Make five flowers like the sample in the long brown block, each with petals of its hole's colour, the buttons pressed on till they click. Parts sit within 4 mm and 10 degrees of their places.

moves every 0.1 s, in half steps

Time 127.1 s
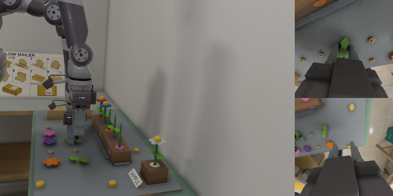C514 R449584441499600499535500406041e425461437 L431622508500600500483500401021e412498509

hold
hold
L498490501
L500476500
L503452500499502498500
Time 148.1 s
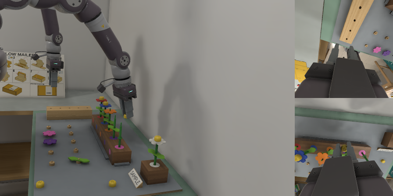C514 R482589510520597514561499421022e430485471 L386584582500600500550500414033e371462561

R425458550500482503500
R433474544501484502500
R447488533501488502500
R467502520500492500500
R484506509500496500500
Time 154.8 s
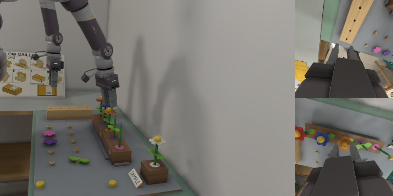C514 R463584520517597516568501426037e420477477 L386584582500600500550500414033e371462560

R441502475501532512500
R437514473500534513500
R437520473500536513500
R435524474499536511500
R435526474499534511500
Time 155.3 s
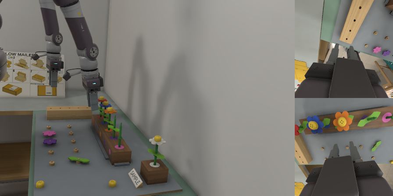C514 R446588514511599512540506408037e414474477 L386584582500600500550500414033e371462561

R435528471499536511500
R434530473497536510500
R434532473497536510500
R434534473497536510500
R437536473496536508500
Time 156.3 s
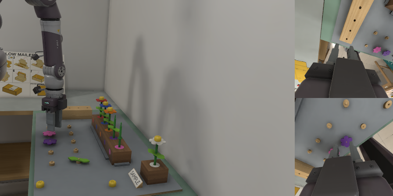C514 R412609500501600500473500404037e404484486 L386584582500600500550500414033e371462561

R481528492498510501500
R492514496
R498504497
hold
hold
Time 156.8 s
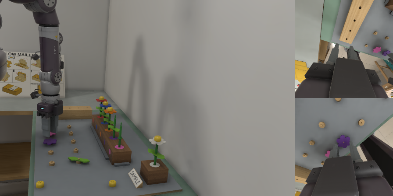C514 R409614499500600499468499405037e403488488 L386584582500600500550500414033e371462560

R499508498500500500529
R499518498
R499526498
R500530497
R500528497
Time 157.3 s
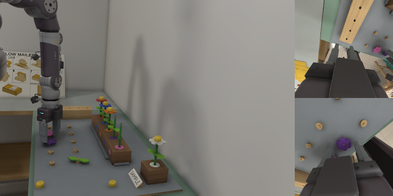C514 R409619499500600499468499405066e404493489 L386584582500600500550500414033e371462561

R499522498
R499512498
hold
hold
R499498498500502500460
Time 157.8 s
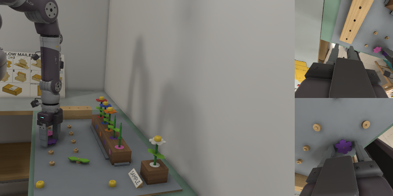C514 R409622499500600499468499405066e404496490 L386584582500600500550500414033e371462561

R499498498500502500460
R499498498500500500460
R500498497500500500490
R500496497500500500490
R499482498501500502490
R503466498
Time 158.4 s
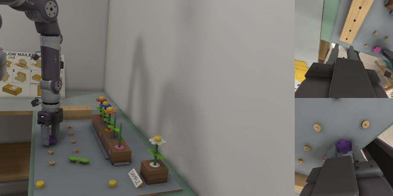C514 R410621499500600499468499405048e404495489 L386584582500600500550500414033e371462561

R520444497500498500500
R540428497500496500500
R559428498500496500500
R572434498500494500500
R582440498499494498500
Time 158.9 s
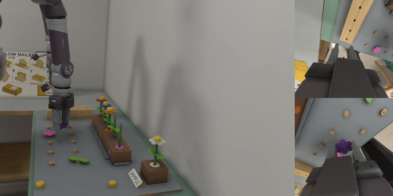C514 R422604499499600500471500404048e410480482 L386584582500600500550500414033e371462561

R584444498499494498500
R587448499499494498500
R589452497499494498500
R590456496500492500500
R590460499500492500500
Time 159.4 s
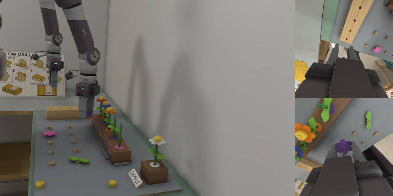C514 R446590500499600500477500403048e419474473 L386584582500600500550500414033e371462561

R590466499499494498500
R590472499499494498500
R580484499502494499500
R566494497502496499500
R540504497
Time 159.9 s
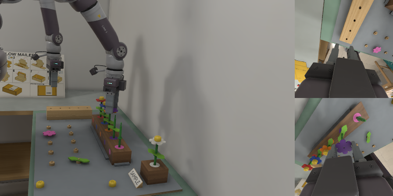C514 R469584500499600500483499402048e429480470 L386584582500600500550500414033e371462561

R519510498499498498500
R506508498
hold
R498498497502500499500
hold
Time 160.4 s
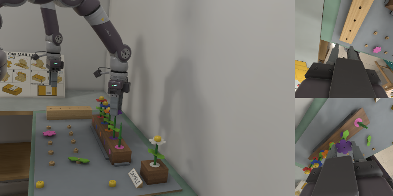C514 R472586500500600499484499401048e430482470 L386584582500600500550500414033e371462561

hold
R499500498
R499502498
R499502498
R500504497
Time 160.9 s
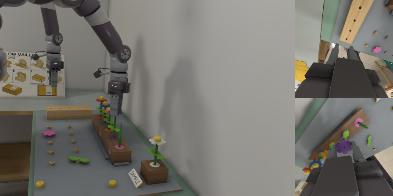C514 R472587500500600499484499401048e430483470 L386584582500600500550500414033e371462561

R500508497
R499508498
R499508498
R498508497
R498508497
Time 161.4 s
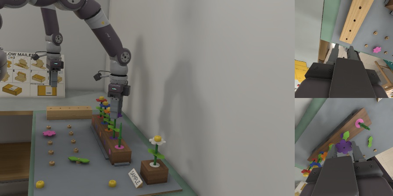C514 R472590500500600500484499401048e431485470 L386584582500600500550500414033e371462561

R498508497
R498508497
R500508497
R500506497
hold
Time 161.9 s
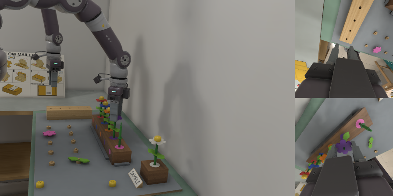C514 R472592500500600499484499401048e431487471 L386584582500600500550500414033e371462561

hold
R499498498
hold
R499498498500500500515
hold
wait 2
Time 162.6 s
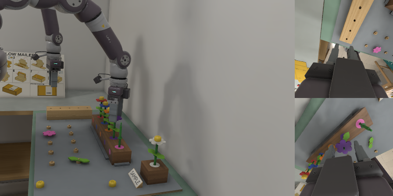C514 R472592500500600499484499401063e431487471 L386584582500600500550500414033e371462561

R498496497
R498480497
R497464492
R484460472500498500500
R469466450500496500500
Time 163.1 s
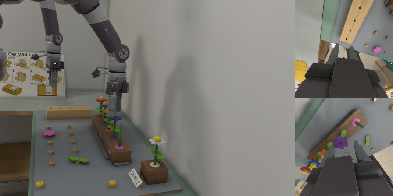C514 R470585496500600500485500401063e430480469 L386584582500600500550500414033e371462561

R456488430500496500500
R446508413500494500500
R443522410498494501500
R443530410498494501500
R445534411498494501500
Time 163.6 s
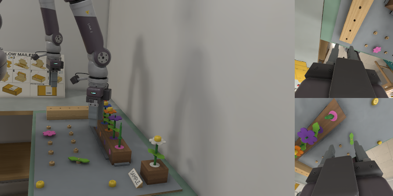C514 R455590474500600500490500400063e427471459 L386584582500600500550500414033e371462561

R444536414498494501500
R444538414500494500500
R446540413500494500500
R447540415498494501500
R446542416498494501500
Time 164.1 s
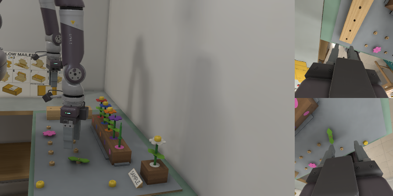C514 R440601450499600500496500400063e429474448 L386584582500600500550500414033e371462561

R447544417500494500500e531534451 Le499500498
R448544419500494500500e533540444
R452542421
R455538428498496501500
R468526449
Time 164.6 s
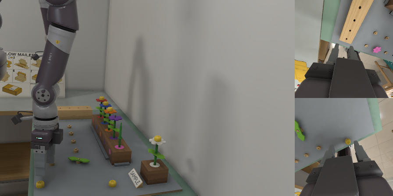C514 R427612430499600501501501400063e436485431 L386584582500600500550500414033e371462560

R481516469499498498500
R489508486
hold
hold
hold
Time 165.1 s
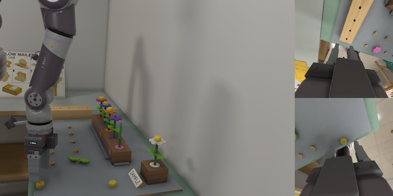C514 R425614428499600500502500400063e437488427 L386584582500600500550500414033e371462560

R499510498500500500476
R499522498
R500530500
R500534500
R498530501
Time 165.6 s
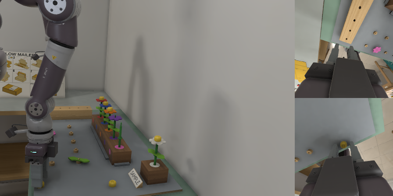C514 R426621428499600500502500400039e439494428 L386584582500600500550500414033e371462560

R497524500
R499512498
hold
hold
R497498500500500500461
hold
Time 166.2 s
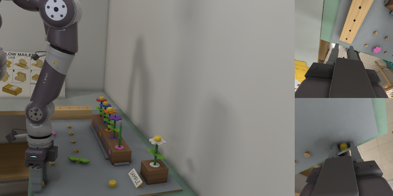C514 R426623428499600500502500400031e439498428 L386584582500600500550500414033e371462560

hold
hold
R499496498
R500482500
R506466508500498500500
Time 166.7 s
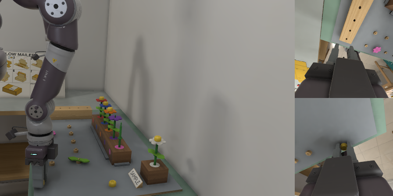C514 R426621428499600500502500400022e439496428 L386584582500600500550500414033e371462560

R519452531500492500500
R533444556500486500500
R543444573500482500500
R548448579501480502500
R551454579501480502500
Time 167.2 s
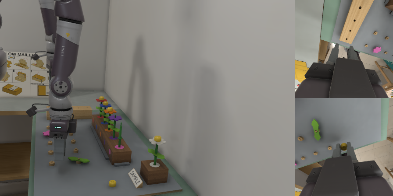C514 R437607445499600499517500401022e434481443 L386584582500600500550500414033e371462560

R552454581502480499500
R552456581502480499500
R553458583500478500500
R552460584501478502500
R553460585503480500500
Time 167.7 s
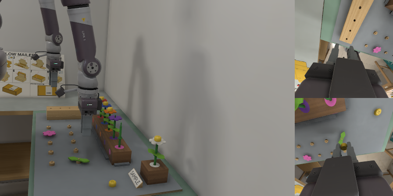C514 R452595468499600499536500407022e429473456 L386584582500600500550500414033e371462560

R552464584502480499500
R553464583502480499500
R553466583502480499500
R552468581500480500500
R545474572500482500500
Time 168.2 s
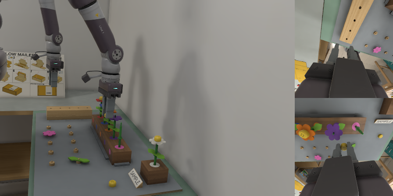C514 R467586492499600499553499415022e429476466 L386584582500600500550500414033e371462560

R538482559502484499500
R526492541502488499500
R514500522502494499500
R505500506
hold
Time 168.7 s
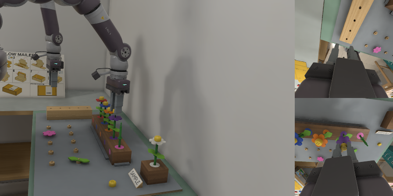C514 R472585500500600499559499419022e430481470 L386584582500600500550500414033e371462560

hold
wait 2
R499500498
R499502498
R500504497
R500506497
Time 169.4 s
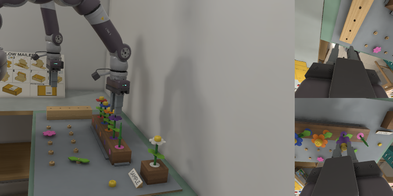C514 R472586500500600499559499419022e430482470 L386584582500600500550500414033e371462560

R499506498
R498506497
R498508497
R498508497
R498508497
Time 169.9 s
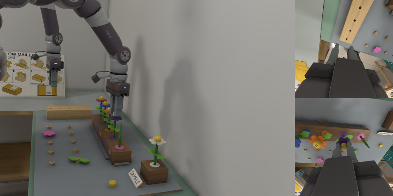C514 R472588500500600499559499419022e431483470 L386584582500600500550500414033e371462560

R498508497
hold
R500500497
hold
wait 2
R498508497
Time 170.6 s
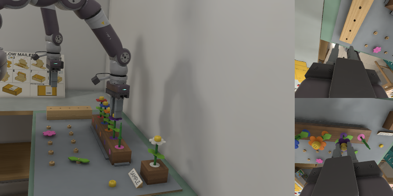C514 R472590500500600499559499419022e431484471 L386584582500600500550500414033e371462560

R496516495
R494522495
R492528493
R494530492
R494530492
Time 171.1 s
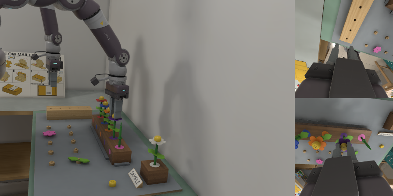C514 R472590500501600500559499419022e431485471 L385584582500600500550500414033e371462561

R494530492
hold
R497516492
R498506494
R500500497
